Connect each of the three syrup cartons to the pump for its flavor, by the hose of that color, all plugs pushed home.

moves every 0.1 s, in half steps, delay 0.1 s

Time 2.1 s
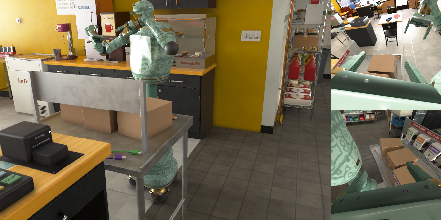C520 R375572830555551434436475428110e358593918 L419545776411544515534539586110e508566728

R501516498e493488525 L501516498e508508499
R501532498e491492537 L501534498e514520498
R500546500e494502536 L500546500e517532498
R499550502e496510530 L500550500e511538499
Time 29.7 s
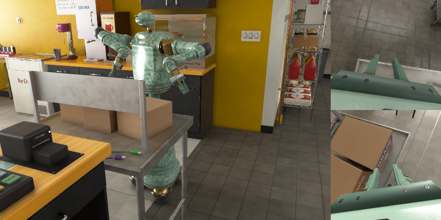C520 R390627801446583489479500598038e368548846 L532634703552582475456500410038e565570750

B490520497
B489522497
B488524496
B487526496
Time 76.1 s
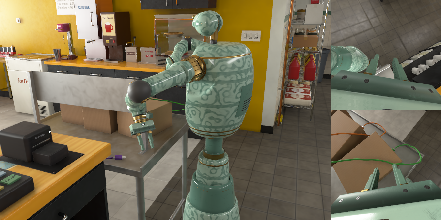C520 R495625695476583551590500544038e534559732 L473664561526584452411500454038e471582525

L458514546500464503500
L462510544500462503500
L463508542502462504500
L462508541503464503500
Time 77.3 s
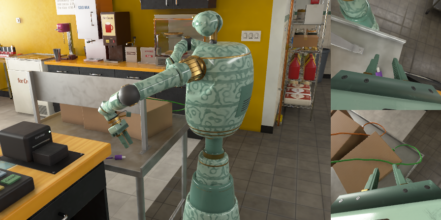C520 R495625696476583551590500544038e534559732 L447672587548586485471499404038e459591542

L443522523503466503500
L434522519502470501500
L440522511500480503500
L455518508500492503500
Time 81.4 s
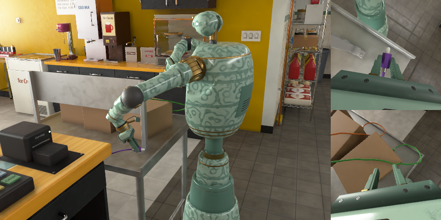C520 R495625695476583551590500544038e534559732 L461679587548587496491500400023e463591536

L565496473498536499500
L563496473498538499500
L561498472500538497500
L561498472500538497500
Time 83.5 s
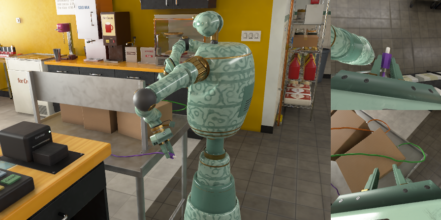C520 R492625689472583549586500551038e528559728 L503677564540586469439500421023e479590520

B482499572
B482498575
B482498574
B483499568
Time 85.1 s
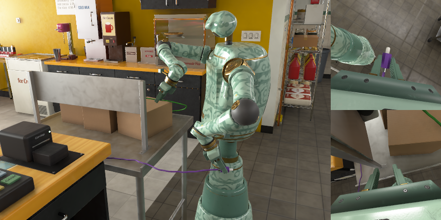C520 R486625627450583525544500590038e494559680 L564677529550586496493500400023e568590479

B493514573
B493513568
B494512559
B495510547
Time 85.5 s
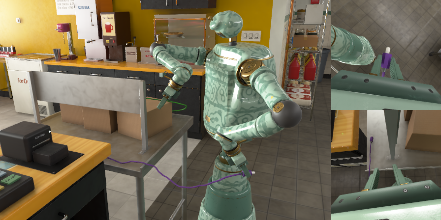C520 R489625601446583514524499597038e486559654 L586677521550587507514500401023e601590474

B497506533
B499503517
hold
hold
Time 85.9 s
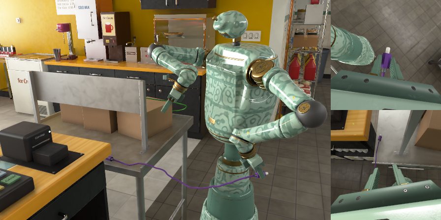C520 R493625588444583508514499599038e485559641 L598677519549587512524500403023e617590474

hold
hold
R489510494 L510500498500502500500
R473526489500502500500 L518500497
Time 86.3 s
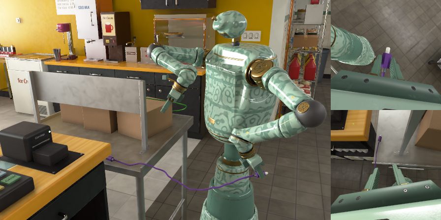C520 R493625589444583508514500599038e485559642 L597677519549586512524500403023e616590474

R456546485498508499500 L529500495500504500500
R447560483498512499500 L539500493500506500500
R443570482498516499500 L549500490500508500500
R441574484498518499500 L556500488500510500500
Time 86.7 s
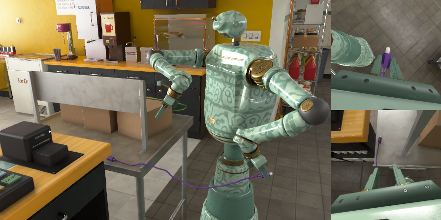C520 R485634586446583511519500598038e483568642 L603677518549586510521500402023e620588474

R440576485498518499500 L558500488500510500500
R437576485497518497500 L561500488500510500500
R439576484497518497500 L558500488500510500500
R440576485497518497500 L556502488500508500500
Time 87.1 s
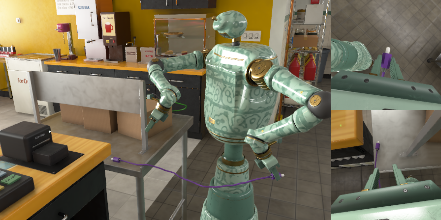C520 R472650583449584518532499595038e484581640 L615677515550586507514500401023e627582475

R441578484498514499500 L547502489500506500500
R441578484497510500500 L539500490500506500500
R446576485 L528498494500506500500
R452572487 L521500496
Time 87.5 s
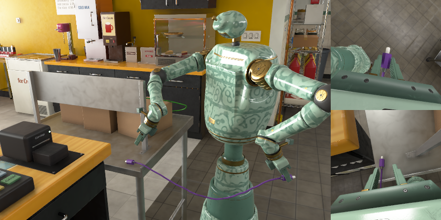C520 R460666580452585523542499591038e488594635 L625678513550586504508500400023e632577476

R462558490 L511500499
R473542496
R486520499
hold
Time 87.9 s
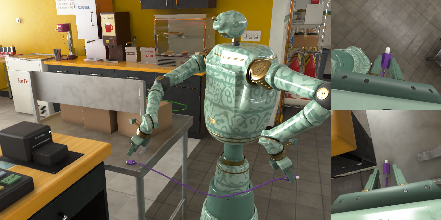C520 R451678579452585523543499591038e493602630 L628678512550586503506500400023e633576477

hold
hold
hold
hold
R497510500497504495503
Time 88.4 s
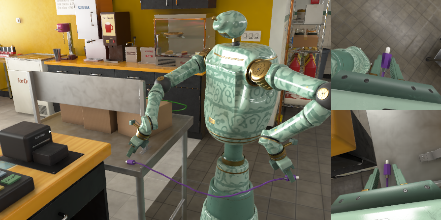C520 R451679579452585522542500591038e493602630 L628678512550586503507500400023e633576476

R494520501493506489500
R494526501493508484500
R494528501491510482500
R497532500494508488500
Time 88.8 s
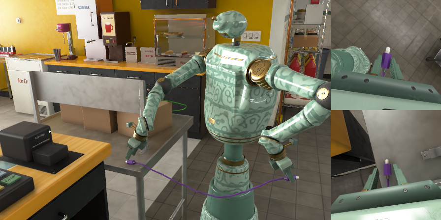C520 R450684579460589521546500589041e494604629 L628678512550586503507500400023e633576476

R500534500497504495500
R503530500
R500524500
R500516500
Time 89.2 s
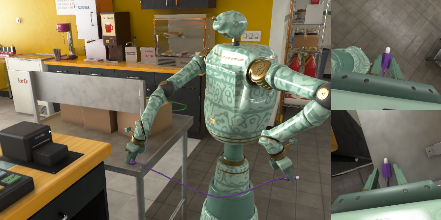C520 R450690579464591520549500587041e497607626 L628678512550586503507500400023e633576476

R500512500
hold
hold
hold
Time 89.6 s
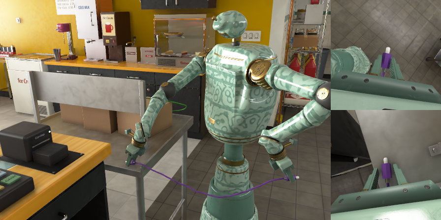C520 R450692579464591520549500587041e499609625 L628678512550586503507500400023e633576476

R500500503500500500460
hold
hold
R500498500
hold
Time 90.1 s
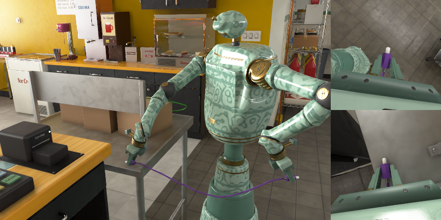C520 R450692579464591520549500587025e499609625 L628678512550586503507500400023e633576476

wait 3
R503490500 L488490486500502500500
R507478498 L472480467500504500500
R511464496 L453470447498510499500
R518458494 L443464436498520499500
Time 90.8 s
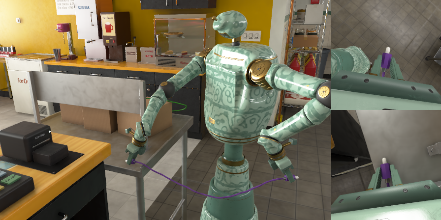C520 R450690578464591520549500587025e498608626 L625676509550586503505500400023e634574477

R529452490 L441458432496528499500
R536448488 L443456434496534499500
R540444489501498498500e480468512 L448458440497538497500
R539444490501496498500 L453460447495540496500
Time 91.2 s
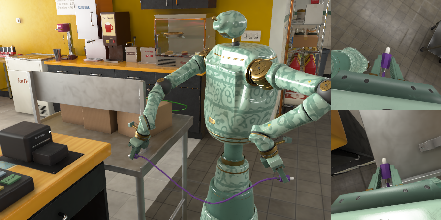C520 R456681576464591520549501587025e494603630 L613668496551586492487499401023e634572477

R538444492502492501500 L455458451495538496500
R535442492502488501500 L454458452496538499500
R536440493502482501500 L452456454496538499500
R533440494500480503500 L454454455497538497500
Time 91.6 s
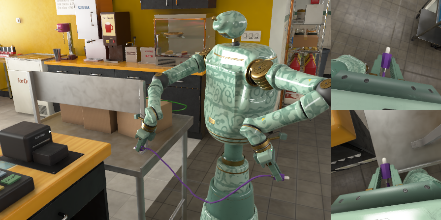C520 R463669574462591518544500590025e490597633 L603659485548585477461497408023e632572476

R531440497500478503500 L454454455497538497500
R530438498500478503500 L453454457497538497500
R527436499500478503500 L453452460494538498500
R526436500502478504500 L453450460494538498500
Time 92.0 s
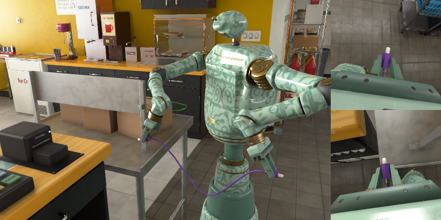C520 R470656573458590512529502596025e486590637 L593649476541583463437497422023e632572476

R523436503502476504500 L453450460497538497500
R523436503500476503500 L452450461497538497500
R522436505502478501500 L450450463496538499500
R521436506500478503500 L449450464496538499500
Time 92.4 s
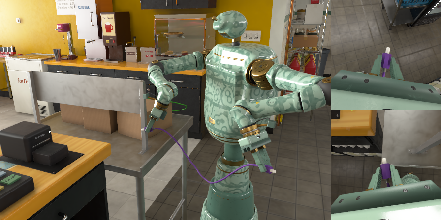C520 R474643573454589504513502599025e484581640 L583639467531581451418497442023e631571476

R519434508502478504500 L450448463497538497500
R517434508502478504500 L449448464497538497500
R515434510500478503500 L449450464496538499500
R514434511500478503500 L449450464496538499500
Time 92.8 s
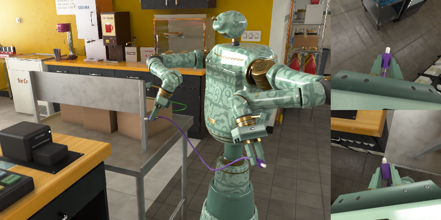C520 R478630574452587497497501600025e483573644 L572628460518580443406497466023e631571476

R514434511500478503500 L448450466497538497500
R512434510502478504500 L446450465497538497500
R511434512500480503500 L442446461496538499500
R510436513500484503500 L440442460496538499500
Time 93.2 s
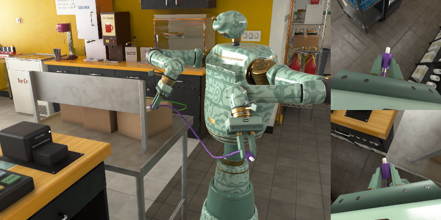C520 R481616576451586490481501598025e482565649 L561618452503578438400499493023e630571476

R508442512502490501500 L436434459496532499500
R508452512502494501500 L437434460496524499500
R505462509 L448444469498514499500
R502474507500498500500 L464456481
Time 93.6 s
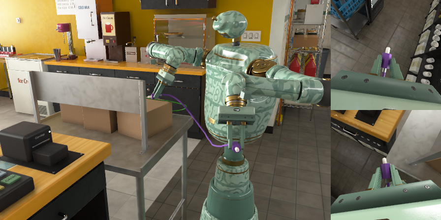C520 R483604578450586486472500596025e483557653 L548606444490577437401500515023e625573474

R502486504 L481474492499502502500
hold
R502498501
hold
